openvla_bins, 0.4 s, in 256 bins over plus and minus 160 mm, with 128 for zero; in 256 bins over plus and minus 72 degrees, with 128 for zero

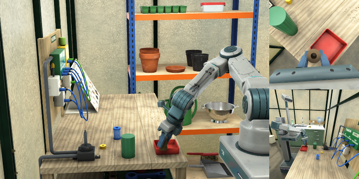R 121 225 1545, -31 81 50, 65 -20 73, 33. Base. Camera 650, -2 -97 -24

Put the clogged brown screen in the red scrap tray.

130 109 131 128 128 128 63 128 128 128
